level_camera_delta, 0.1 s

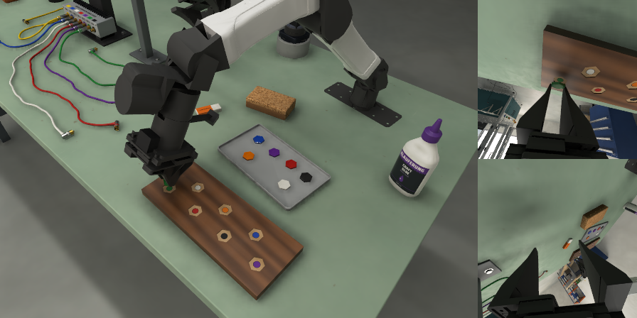R -57 445 911, 20 76 -62, 81 -48 -33, 75. L -125 504 432, -36 89 -27, 73 9 -68, 22. Camera 545, 1 72 69, 100 -2 0

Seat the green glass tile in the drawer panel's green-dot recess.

L501501502502499498496
